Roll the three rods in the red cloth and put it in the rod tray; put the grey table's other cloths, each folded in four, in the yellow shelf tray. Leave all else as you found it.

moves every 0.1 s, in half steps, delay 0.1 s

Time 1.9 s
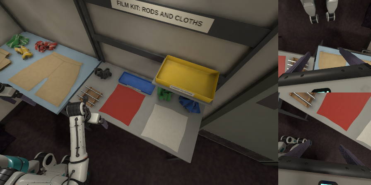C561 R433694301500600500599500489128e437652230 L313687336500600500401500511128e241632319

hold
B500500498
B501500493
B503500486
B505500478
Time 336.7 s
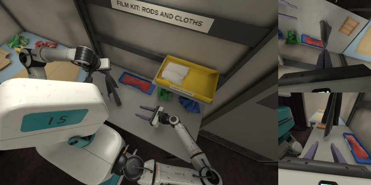C561 R498711332420542543547501588055e570660234 L452652369509591541400509502002e375609359

L503498505515522505500
L504498507518528509500
L504498507520528508500
L504498507519526504500
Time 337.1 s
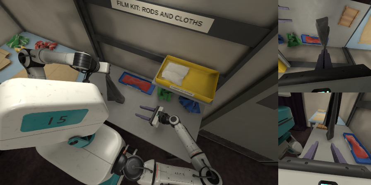C561 R498711332420542543547501588055e570660234 L453651371513586550402503520002e374610359

L503498505516524499500
L503498505513524495500e465510501
L503498505513522493500
L503498504513520493500
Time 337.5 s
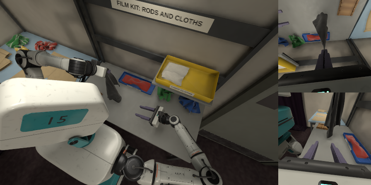C561 R498711332420542543547501588055e570660234 L454651372524579557408500538002e369611359

L503500504511518494500
L501500504509516496500
L501500504507514496500
L500498502507512496500
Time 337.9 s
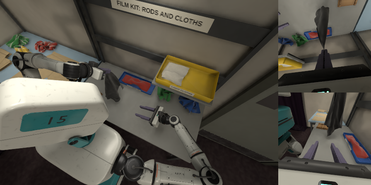C561 R498711332420542543547501588055e570660234 L454651373535573559414500550002e362615360

L502498502507510496500
L502498502505508497500
L500500502504508497500
L500500502504506497500
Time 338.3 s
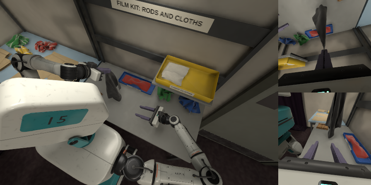C561 R498711332420542543547501588055e570660234 L454650373541569560417500557002e359618360

L500500500504506499500
L500500500504506499500
hold
hold
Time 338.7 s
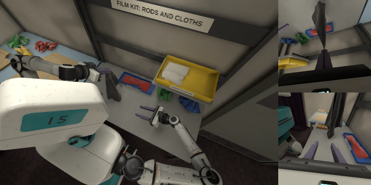C561 R498711332420542543547501588055e570660234 L454650373544567560420499560002e356620360

hold
hold
hold
hold
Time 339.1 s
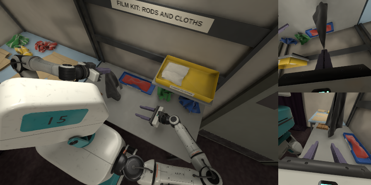C561 R498711332420542543547501588055e570660234 L454650373544567560420500560002e356620360

hold
hold
hold
hold
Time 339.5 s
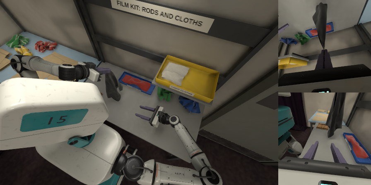C561 R498711332420542543547501588055e570660234 L454650373544567560420500560002e356620360

hold
hold
hold
hold
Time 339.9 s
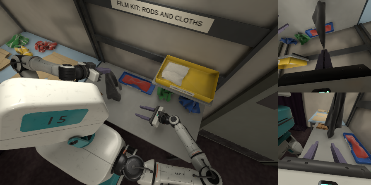C561 R498711332420542543547501588055e570660234 L454650373544567560420500560002e356620360

hold
hold
hold
hold
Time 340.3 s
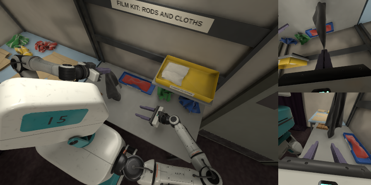C561 R498711332420542543547501588055e570660234 L454650373544567560420500560002e356620360

hold
hold
hold
hold
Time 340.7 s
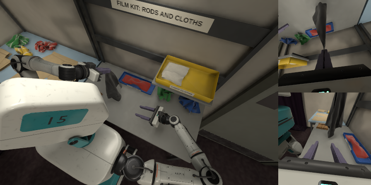C561 R498711332420542543547501588055e570660234 L454650373544567560420500560002e356620360

hold
hold
hold
hold
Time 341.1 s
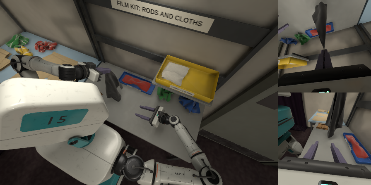C561 R498711332420542543547501588055e570660234 L454650373544567560420500560002e356620360

hold
hold
hold
hold
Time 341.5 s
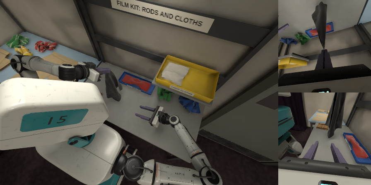C561 R498711332420542543547501588055e570660234 L454650373544567560420500560002e356620360

hold
hold
hold
hold
